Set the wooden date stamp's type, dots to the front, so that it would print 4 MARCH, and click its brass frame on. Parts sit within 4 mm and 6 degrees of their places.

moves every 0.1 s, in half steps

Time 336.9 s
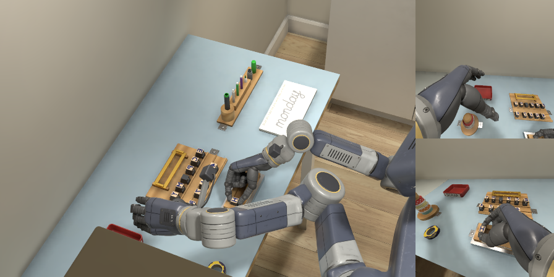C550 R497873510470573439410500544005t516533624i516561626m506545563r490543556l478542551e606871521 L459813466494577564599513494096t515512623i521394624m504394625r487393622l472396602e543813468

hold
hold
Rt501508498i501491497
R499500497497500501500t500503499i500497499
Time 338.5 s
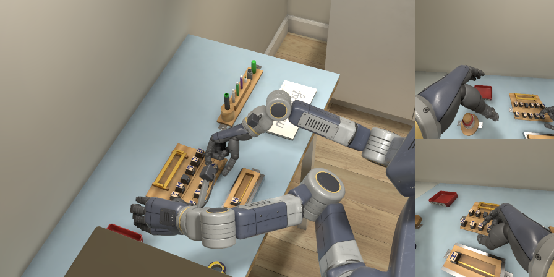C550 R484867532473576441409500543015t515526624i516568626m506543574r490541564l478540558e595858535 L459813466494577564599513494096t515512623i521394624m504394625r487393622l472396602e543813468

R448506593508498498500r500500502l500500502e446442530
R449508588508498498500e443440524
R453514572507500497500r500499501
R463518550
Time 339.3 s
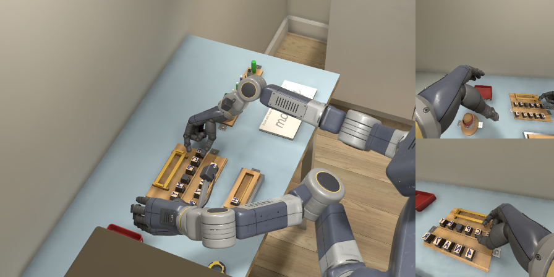C550 R471873552475580445409500541015t515526624i516568626m506544574r490540566l478540560e579845539 L459813465494577564599513494096t515512623i521394624m504394625r487393622l472396602e543813468

hold
R501498498
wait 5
R502496497
hold
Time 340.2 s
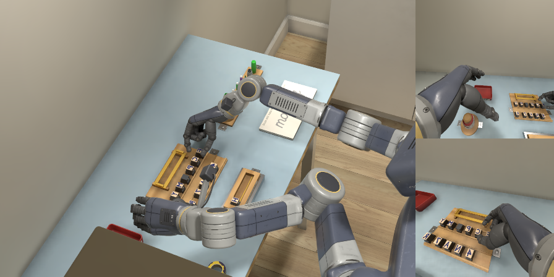C550 R471873552475580445409500541015t515526624i516568626m506544574r490540566l478540560e579845539 L459813466494577564599513493096t515512623i521394624m504394625r487393622l472396602e543813468

hold
hold
R497512489
R495524481t500503500i499495499
R496522484t500504500i500494499
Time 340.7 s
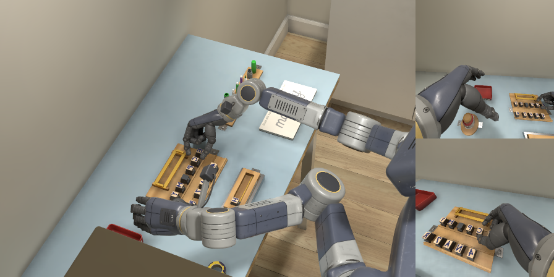C550 R470876550475580445409500541014t515527624i515567626m506544574r490540566l478540560e578846538 L459813466494577564599513494096t515512623i521394624m504394625r487393622l472396602e543813468

R497512489i500495500
R500506493500502500500t500503500i500496500
Rt500503500i500496500
Rt500503500i501495500
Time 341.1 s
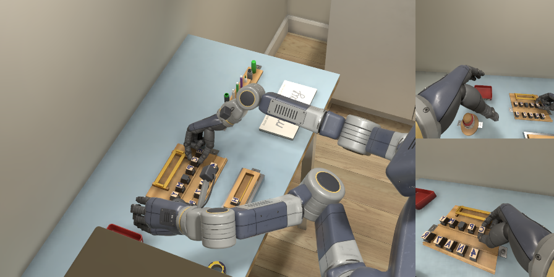C550 R470877549475580445409500542007t515531624i515562625m506544574r490540566l478540560e579847537 L459813466494577564599513493096t515512623i521394624m504394625r487393622l472396602e543813468

R501496498t500502499i500497499
R499482497t500506498i501493497m500500498r500501498l501500498
R502464497t501511497i502490496m500500497r500500497
R508444491502500501500m500500497r500500497l501500497
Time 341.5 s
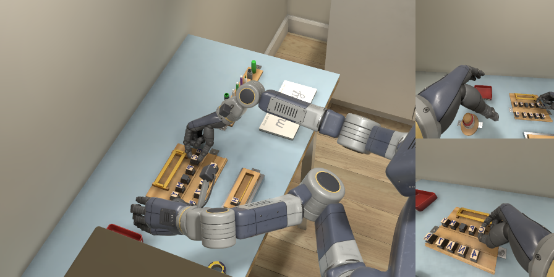C550 R470874549475580445409500542006t515531624i516560625m506544572r490540564l479540558e578846538 L459813466494577564599513494096t515512623i521394624m504394625r487393622l472396602e543813468

R517436480502500504500m500500497r500500497e518492516
R535454458503500507500i501491497m500500497r500500497l501500498
R553478436502500508500m500500497r500500497l501500498
R566492423502500508500
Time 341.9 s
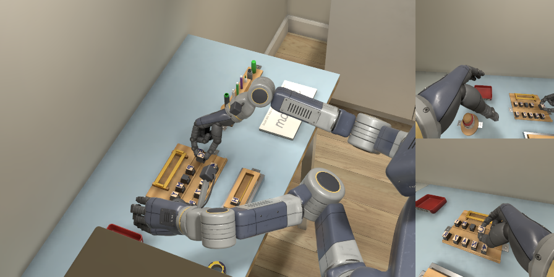C550 R477864540471580447410495542006t515531624i516560625m507544569r490540561l479540555e588851539 L459813466494577564599513493096t515512623i521394624m504394625r487393622l472396602e543813468

R572496417504500509500m500500497r500501497l500500498e569560475
R571496414505500510500e568558466
R570498416504500509500m500500497r500501497l500500498e559556454
R560510429503500507500e550550449
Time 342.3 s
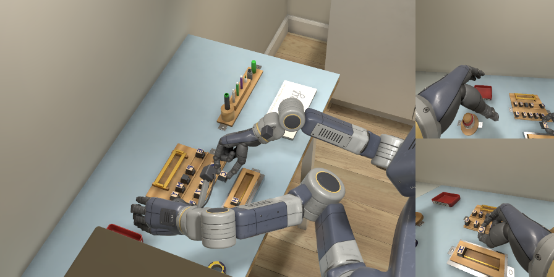C550 R492864523465579450411487543006t515531624i516560625m507544566r490541558l479540553e603864531 L459813466494577564599513493096t515512623i521394624m504394625r487393622l472396602e543813468

R548520445501500505500m500500497r500501498l500501498
R531522465
R517518484
R506510494t502511497m500501500r499502499l500501500
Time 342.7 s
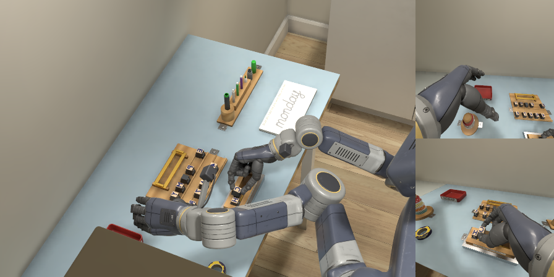C550 R499868515462578451411484543006t515531624i516560625m507544563r490542556l478541551e609871522 L459813465494577564599513493096t515512623i521394624m504394625r487393622l472396602e543813468

R502502497
hold
hold
hold
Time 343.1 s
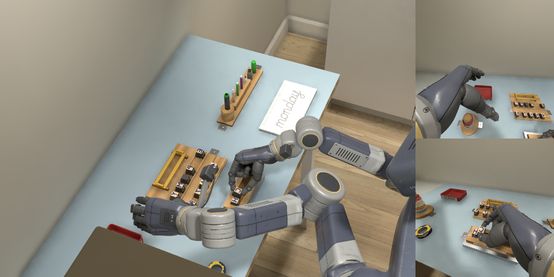C550 R499868514463579451411485543006t516532624i516560625m507545563r490543556l478542551e610872521 L459813466494577564599513493096t515512623i521394624m504394625r487393622l472396602e543813468

R499506497503496499500
R499512495503494499500
R504510493502496501500
R509506494500498500500
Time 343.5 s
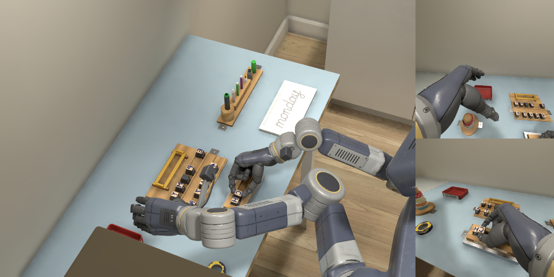C550 R499870514464579451410484540006t516532624i516560625m507545563r490543556l478542551e610872521 L459813466494577564599513494096t515512623i521394624m504394625r487393622l472396602e543813468

R504504498497500493500
R496504500495500485500
R491508499493500481500
R489508498493500481500
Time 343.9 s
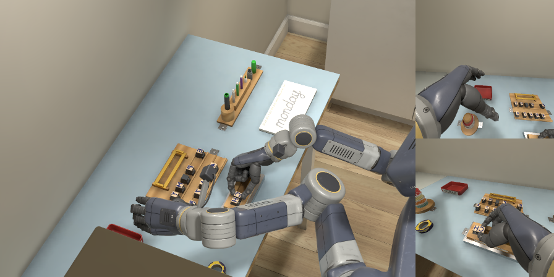C550 R499872514473580447409496540006t516532624i516560625m507545563r490543556l478542551e607869525 L459813466494577564599513494096t515512623i521394624m504394625r487393622l472396602e543813468

R493504496495500490500
R498500496498500496500
hold
R501498498
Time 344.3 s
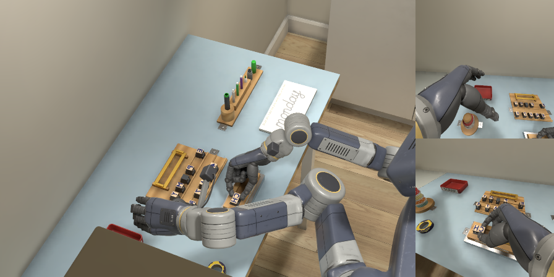C550 R498873513476580445409500540006t516532624i516560625m507545563r490543556l478542551e605868527 L459813466494577564599513493096t515512623i521394624m504394625r487393622l472396602e543813468

Rt501507498i501493498
R501498498499500502500t500502499i500498499
R499500497t500499500i500501500
Rt500498500i500502500
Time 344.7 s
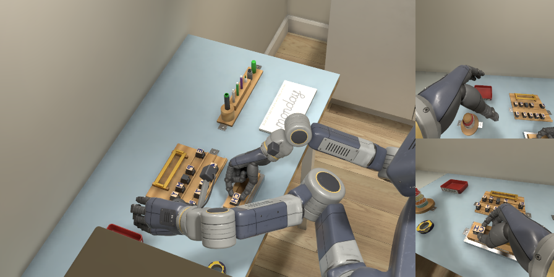C550 R498873513475580445409500540008t516530624i516562625m507545563r490543556l478542551e605868527 L459813466494577564599513494096t515512623i521394624m504394625r487393622l472396602e543813468

R502498497t500497500i500503500
R502496497t500497500i500504500
R501492498t500497500m500500502r500499502l500500502
R501478498i500503500m500499505r500498504
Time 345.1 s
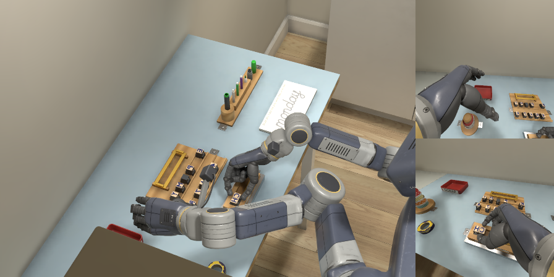C550 R498871513475580445409500540013t516527624i516566625m507545564r490542557l478542552e605868527 L459813466494577564599513494096t515512623i521394624m504394625r487393622l472396602e543813468

R498466499i499502500m500500506r501497505l501498505
R486466501t499499500m499500506r500499506l501499503e478474529
R467474504m500500503r500500504l501497504
R444490508503502499500m500500502r500500504l501499503
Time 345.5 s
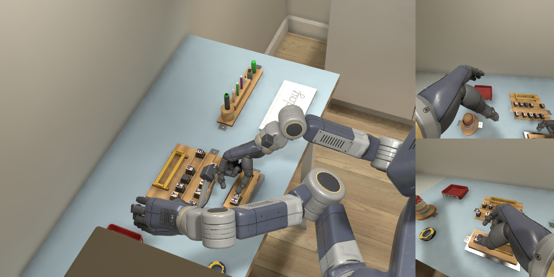C550 R493865514475580445409500540015t515526624i515568625m506544570r490541563l479539557e600863532 L459813466494577564599513494096t515512623i521394624m504394625r487393622l472396602e543813468

R425504508m500500502r500500502
R416510507503502499500r500500502
R416512507504502498500m500500502l500500501
R431518502l500500501
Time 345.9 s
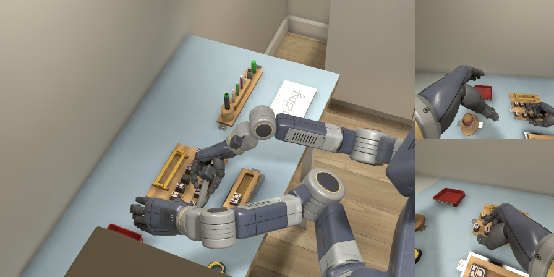C550 R474868517477581447409501541015t515526624i515568625m507544573r490541566l479539559e586856534 L459813466494577564599513494096t515512623i521394624m504394625r487393622l472396602e543813468

R452524494504502500500m500500502
R473520491
R489514491m500499501e492496498
R499508495
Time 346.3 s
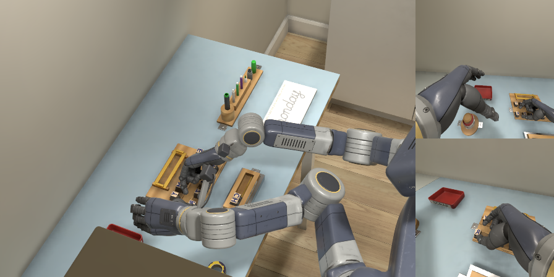C550 R469872515476582448409500542015t515526624i515568625m507544574r490541566l479539559e581854533 L459813465494577564599513494096t515512623i521394624m504394625r487393622l472396602e543813468

R501502498
hold
hold
R499512490
R496524484497498501500t500503500i500497500
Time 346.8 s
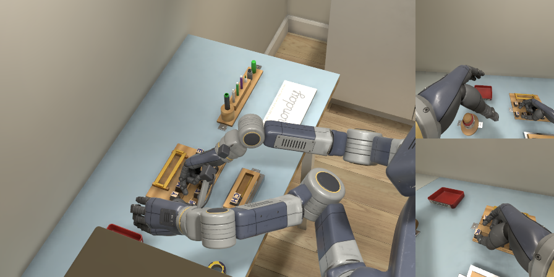C550 R469874515476582448409500542015t515526624i515567625m507543574r490541566l479539559e581854533 L459813465494577564599513494096t515512623i521394624m504394625r487393622l472396602e543813468

R496522484t500504500
R498514487i500496500
Rt500503500i500496500
Rt500503500i500496500
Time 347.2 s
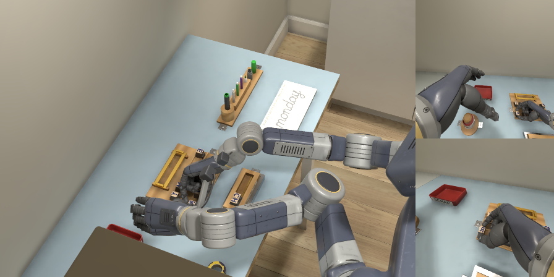C550 R468877512476581447409500541008t515530624i515563625m507543574r490541566l479539559e581856531 L459813465494577564599513494096t515512623i521394624m504394625r487393622l472396602e543813468

Rt500503500i500496500
R501496498t500501500i500498500
R501482498t500503499i500497499
R503462499t501507498i501493498m500500497r500500498l500501498
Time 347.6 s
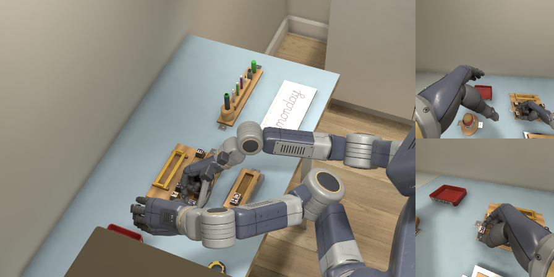C550 R468876512476581447409500541007t515531624i515562625m507543574r490541566l479539559e580855531 L459813466494577564599513494096t515512623i521394624m504394625r487393622l472396602e543813468

R511444502503500502500t501511497i502490497r500500497l501500497
R527438505504500505500t501510497m500500497r500500497l501500497
R554454515503500507500t501511497i502490497m500500497r500500497l501500498e543510517
R582478522504502509500t501510497m500500497r500500497l500500498e575532508
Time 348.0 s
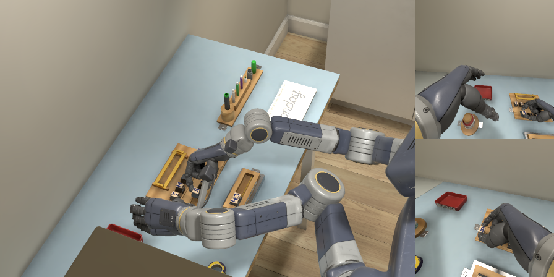C550 R474865514473582449409496541005t515533624i516561625m507543570r490540562l479539556e585855534 L459813465494577564599512493096t515512623i521394624m504394625r487393622l472396602e543813468

R598492527504502512500m500500497r500500497l500500498e591546493
R603498528504500512500m500500497r500500497l500500498e593550477
R588510517504500509500e583548464
R569520502503500507500m500500497r500501497l500501498e565542455
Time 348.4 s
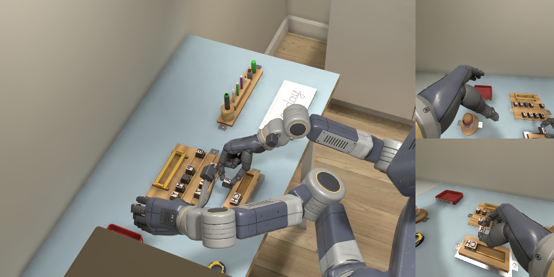C550 R495864520465581452411486543005t515533624i516561625m507543567r490540559l479539554e605866530 L459813466494577564599513493096t515512623i521394624m504394625r487393622l472396602e543813468

R542522493502500504500e539530463
R519518488
R505510491m500501498r499501499l500501499
hold
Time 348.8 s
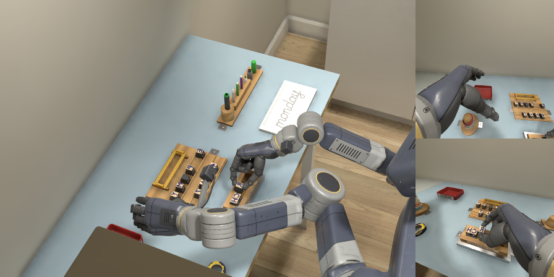C550 R500868519463580453411484543005t515533624i516561625m507544564r490541557l479541552e610870523 L459813465494577564599513493096t515512623i521394624m504394625r487393622l472396602e543813468

hold
Rm500501499r500501499l500501499
hold
hold
R500508496
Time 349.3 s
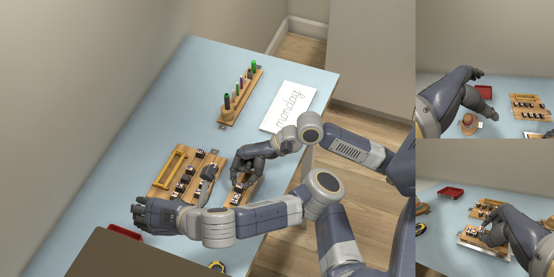C550 R500868518464581453411485543006t515533624i516561625m507545562r490543556l478542551e610870524 L459813466494577564599513494096t515512623i521394624m504394625r487393622l472396602e543813468

R501514491
R506510490
R510504492
R504504498499500495500
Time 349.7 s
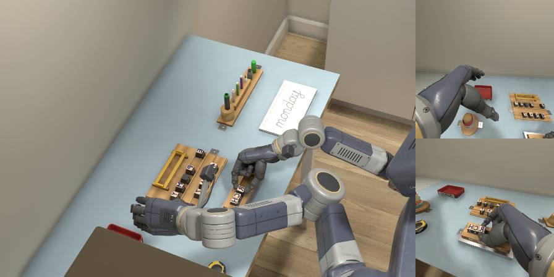C550 R501871517464581453411485543006t515533624i516561625m507545562r490543556l478542551e611872521 L459813465494577564599513493096t515512623i521394624m504394625r487393622l472396602e543813468

R497506501495500485500
R491506499493500481500
R488508497493500481500
R492504498496500488500
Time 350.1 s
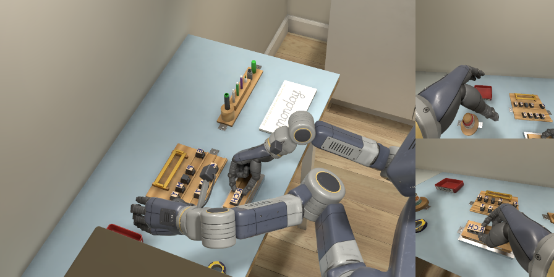C550 R500873517475582449410499543006t516532624i516560625m507545562r490543556l478542551e607868527 L459813466494577564599513494096t515512623i521394624m504394625r487393622l472396602e543813468

hold
hold
hold
Rt502510498i501490497
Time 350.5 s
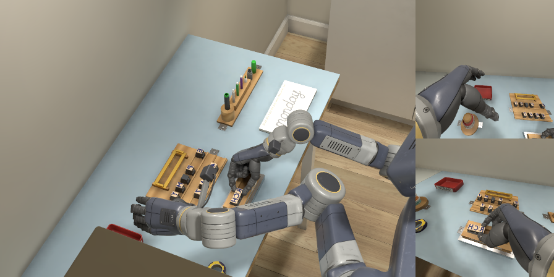C550 R500873517475582449410500543006t516532624i516560625m507545562r490543556l478542551e606867528 L459813466494577564599513494096t515512623i521394624m504394625r487393622l472396602e543813468

hold
R499500497
hold
hold
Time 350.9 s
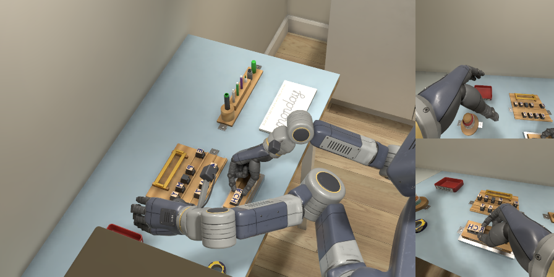C550 R499873517475582449410500543006t516532624i516560625m507545562r490543556l478542551e606867528 L459813466494577564599513493096t515512623i521394624m504394625r487393622l472396602e543813468

R499500497497500501500t501509498i501493498
Rt500503499i500498499
R500500496t500499500i500501500
Rt500498500i500502500
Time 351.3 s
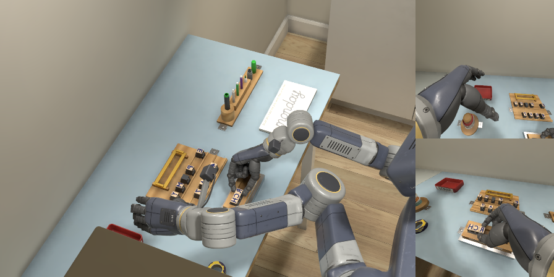C550 R499873517475581448410500543008t516530625i516561625m507545562r490543556l478542551e606867527 L459813466494577564599513493096t515512623i521394624m504394625r487393622l472396602e543813468

R499496497t501497500i500503500
R499492497t501496500i500504500
R501480498t500496500i500505500m500499505r500500503l500498504
R500468500t499498500i499504500m500498507r500499504l500499503
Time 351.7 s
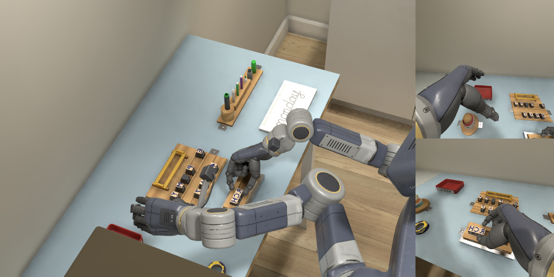C550 R499870517475581448410500543015t516526625i516566625m507544565r490542558l478541553e605867528 L459813466494577564599513494096t515512623i521394624m504394625r487393622l472396602e543813468

R490466508m499499508r500498507l501498506
R477472519m499500506r500499504l501500503
R457488532m500500505r500500503l500500503e467466531
R443504543m500500502r500500502l500500502
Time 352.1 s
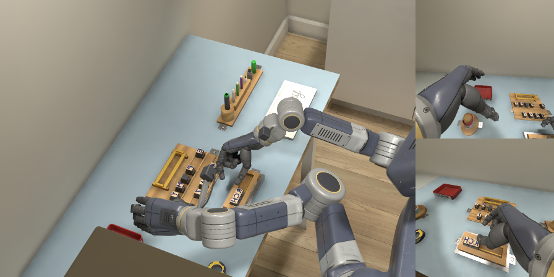C550 R492866523475581447410500543015t515526625i515568625m506543573r490541563l478540557e600861534 L459813465494577564599513494096t515512623i521394624m504394625r487393622l472396602e543813468

R436510547500498500500m500500502r500500502
R434512546r500500502
R442518533502500501500l501500501
R458524514r500499501
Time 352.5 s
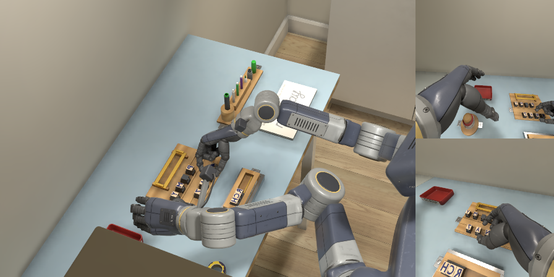C550 R479870532476581447409501542015t515526625i515568625m506543574r490541565l479540559e589854537 L459813466494577563599513494096t515512623i521394624m504394625r487393622l472396602e543813468

R476520502502500501500r500499501l500499501
R490514494l500499501
R499508495
hold
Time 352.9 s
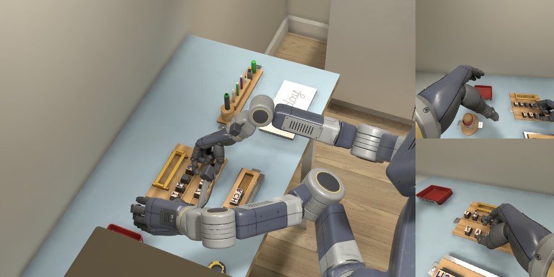C550 R476873531476582447409500542015t515526625i515568625m506543574r490540566l478539560e587854536 L459813465494577564599513494096t515512623i521394624m504394625r487393622l472396602e543813468

hold
hold
R500510488
R500522481t500505500i500496500
R499520483e502506497
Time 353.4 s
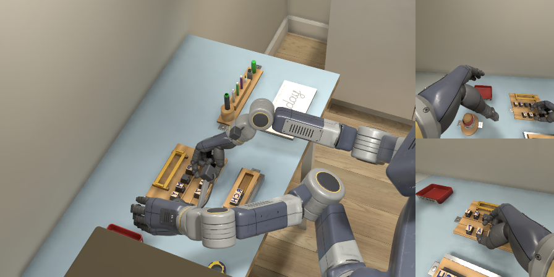C550 R476875530476582448409500542014t515527625i515567625m506543574r490540566l478539560e587856535 L459813466494577564599513494096t515512623i521394624m504394625r487393622l472396602e543813468

R497512489t500505500i500495500
R499506495502502501500t499505500i500495500
Rt499505500i500495500
Rt499500500i501495500
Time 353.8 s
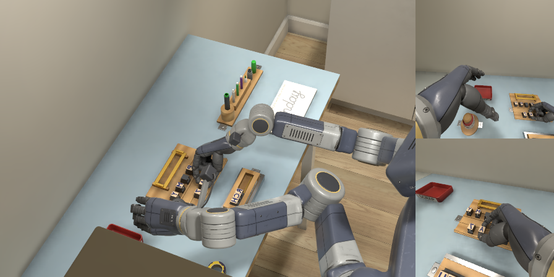C550 R476877528475582448409500542006t515532625i515562626m506543574r490540566l478539560e588856535 L459813466494577564599513494096t515512623i521394624m504394625r487393622l472396602e543813468

R501496498t501504499i501496499
R501484498t501509497i501492497m500500497r500501498l500501498
R502468497t501514496i501490496r500500497l501500497
R507450497502500501500t501512496m500500497r500500497l501501497
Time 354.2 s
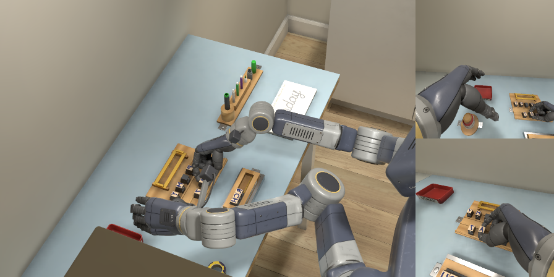C550 R476874528475582448409500542005t515533624i515561625m506544572r490541564l479539558e587855535 L459813466494577564599513494096t515512623i521394624m504394625r487393622l472396602e543813468

R516440496502500504500t501512496i502489496m500500497r500500497l501501497
R540450492504500509500i502489497m500500497r500500497
R567470487505500510500m500500497r500500497l500500498
R586486482504500512500e575542480
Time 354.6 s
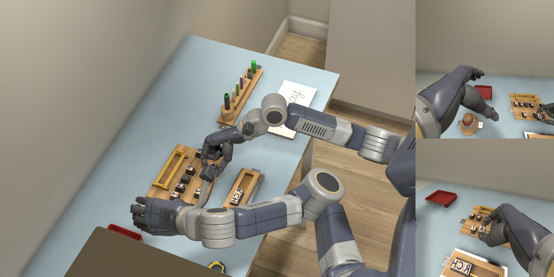C550 R484864527471582451410493543004t515534624i516562625m506544569r490540561l479540555e594858536 L459813466494577564599512493096t515512623i521394624m504394625r487393622l472396602e543813468

R590498480504500512500m500500497r500501497l500500498e581548467
R576512479504500509500
R556522478503500507500t502511497m500500497r500501497l500501498
R532522482
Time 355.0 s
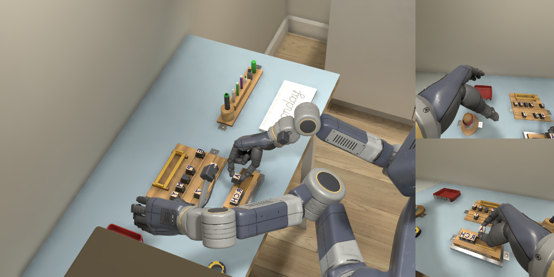C550 R500866523464581454411485543004t515534624i516562626m507544566r490541558l479541553e609869526 L459813466494577564599513493096t515512623i521394624m504394625r487393622l472396602e543813468

R516516489m500501498r500501498l500501498 L499500497
R506508494500498500500
hold
hold
